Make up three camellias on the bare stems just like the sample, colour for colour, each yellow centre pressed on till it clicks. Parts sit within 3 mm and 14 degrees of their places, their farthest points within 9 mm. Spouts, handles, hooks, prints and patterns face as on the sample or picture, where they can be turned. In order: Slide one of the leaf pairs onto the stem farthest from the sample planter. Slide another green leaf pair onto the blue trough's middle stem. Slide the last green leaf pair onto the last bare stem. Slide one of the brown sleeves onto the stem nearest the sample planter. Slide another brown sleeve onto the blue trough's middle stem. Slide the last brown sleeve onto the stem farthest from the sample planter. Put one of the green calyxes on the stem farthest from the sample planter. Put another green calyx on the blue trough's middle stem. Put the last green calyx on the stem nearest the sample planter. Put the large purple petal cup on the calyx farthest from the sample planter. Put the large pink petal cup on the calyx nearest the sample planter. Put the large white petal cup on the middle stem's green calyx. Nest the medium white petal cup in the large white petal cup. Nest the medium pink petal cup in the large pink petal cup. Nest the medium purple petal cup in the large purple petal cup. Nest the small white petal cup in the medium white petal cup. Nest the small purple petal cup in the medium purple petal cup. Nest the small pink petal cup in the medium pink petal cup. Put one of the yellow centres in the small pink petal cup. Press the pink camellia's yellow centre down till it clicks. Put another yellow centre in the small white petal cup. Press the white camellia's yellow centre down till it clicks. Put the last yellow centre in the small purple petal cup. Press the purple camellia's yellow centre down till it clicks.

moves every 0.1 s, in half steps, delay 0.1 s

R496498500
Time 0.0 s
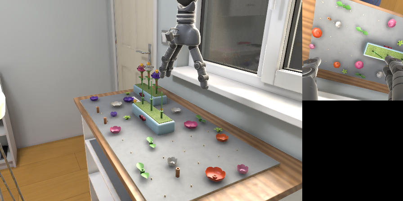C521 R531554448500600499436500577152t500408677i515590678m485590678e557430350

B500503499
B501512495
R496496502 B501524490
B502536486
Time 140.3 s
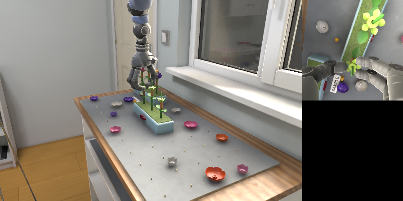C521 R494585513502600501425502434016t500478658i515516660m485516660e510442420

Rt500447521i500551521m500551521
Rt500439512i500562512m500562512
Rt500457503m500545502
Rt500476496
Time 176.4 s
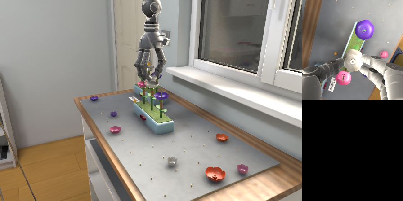C521 R504563493501600499428499430037t500469676i515529678m485529678e512433395

R496518500
R496512500
hold
hold
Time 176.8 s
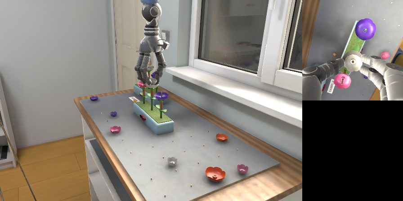C521 R504567492500600498428499430037t500469676i515529678m485529678e513436395

Rt500504500m500497500
Rt500501500i500499500m500499500
Rt500499500i500501500m500501500
Rt500498500i500502500m500502500
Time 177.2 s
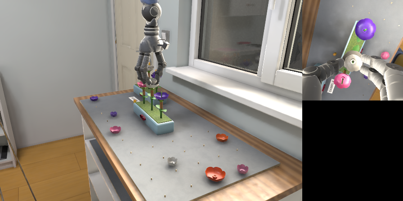C521 R504566492501600499428499430038t500468677i515529678m485529678e513436395

Rt500497500i500504500m500504500
Rt500496500i500505500m500505500
Rt500494500i500507500m500507500
Rt500495500
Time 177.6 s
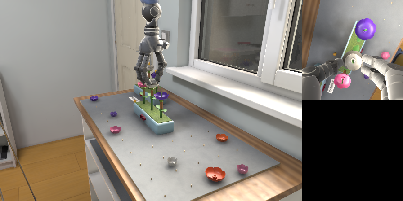C521 R504566492501600499428499430046t500465677i515533678m485534678e513436395

Ri500504500
Rt500498500
R498494500
R496474500
R492450498e494472488
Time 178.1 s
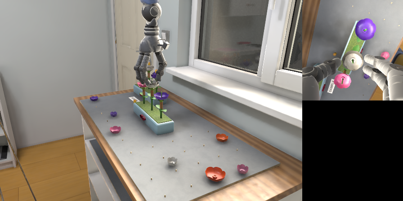C521 R504566492500600498428499430055t500460677i515538678m485538678e513435395

R476438486e490460478
R456442472
R440482458500500500500
R432526452
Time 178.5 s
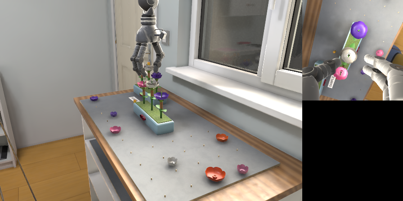C521 R499555489501600499428500431055t500460677i515538678m485538678e511428391

R432558452
R436568456e514542486
R438574458e514546490
R440574460e514550494
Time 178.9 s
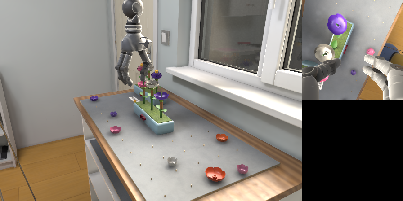C521 R486565479501600499428500430055t500460677i515538678m485538678e513434386

R442578462e516558492
R448580464e516562494
R452584466e514566500
R456580472502500500500e512566498
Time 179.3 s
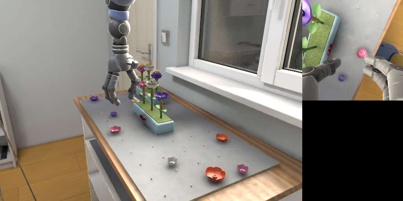C521 R474583470501600499428500430055t500460677i515538678m485538678e516446387

R466572478e510560496
R480554486e506544498
R488530494e504528494
Re502512492
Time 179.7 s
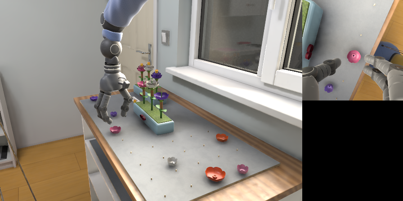C521 R468598465501600500428500430055t500460677i515538678m485538678e518457388

hold
hold
R500520500500500502500
R502542502
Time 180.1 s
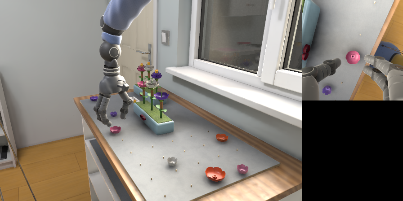C521 R467600465501600500428500430055t500460677i515538678m485538678e518460388

R500548502
R498538502
R498522500
hold
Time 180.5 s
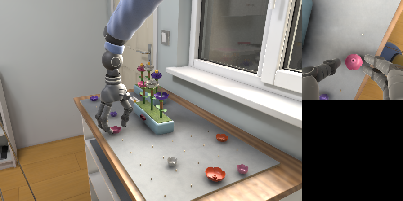C521 R468610465499600500428499430055t500460677i515538678m485538678e518467389

hold
hold
Rt500504500i500496500m500495500
Rt500505500i500495500m500494500
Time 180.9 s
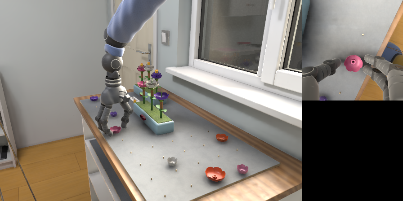C521 R467610465500600500428500430055t500460677i515538678m485538678e518467389

Rt500505500
Rt500505500i500495500m500494500
Rt500505500i500495500m500494500
Rt500505500m500494500
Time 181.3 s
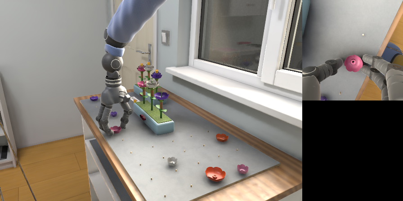C521 R468610465500600500428500430043t500466677i515533678m485531678e518467389

Rt500501500i500496500m500499499
Rt500499500i500496500
Ri500495500
Rt500504499i500500499m500497500
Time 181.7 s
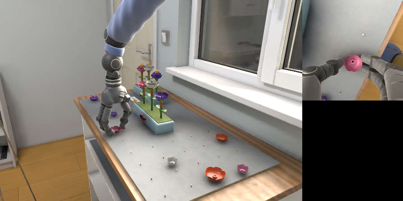C521 R468610465500600500428500430040t500467677i515529678m485530678e518467389

Rt500508498i500499499m500495499
Rt500506499i500501500m500496500
R496496502i500499500
R496482502i500498500m500496499e500486494
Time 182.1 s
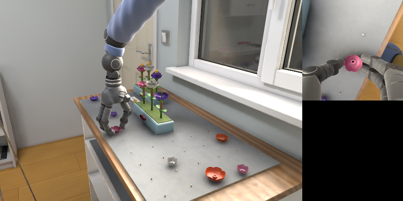C521 R468610465500600500428500430038t500469676i515529678m485530678e518467389

R498462502500502500500t500503499e498470494
R506436512500506500500e496454492
R512416526500508500500e494440496
R522406544500510500500t500504499
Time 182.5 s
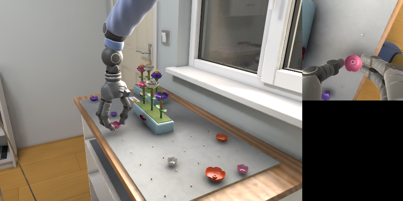C521 R469600467500600500426500432038t500468676i515529678m485529678e518457388

R530410558498512500500i500497499m500495499
R536418566498512500500t500505499
R538422572500512500500
R540428576500512500500e488456534
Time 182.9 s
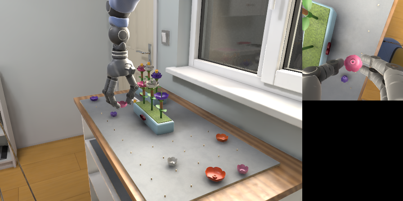C521 R476582479500600500421500439038t500468676i515529678m485529678e516445393

R542432578500512500500e488460538
R544438580500512500500e488468542
R546442584500512498500e488474548
R546454586500512498500e488482554
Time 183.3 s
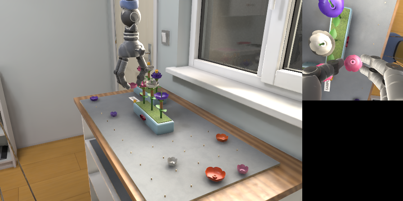C521 R484569494499600500416499446038t500468676i515529678m485529678e513439400

R544466582500510498500e488492556
R534492564500508498500e492506548
R520516538502506498500
R508518516
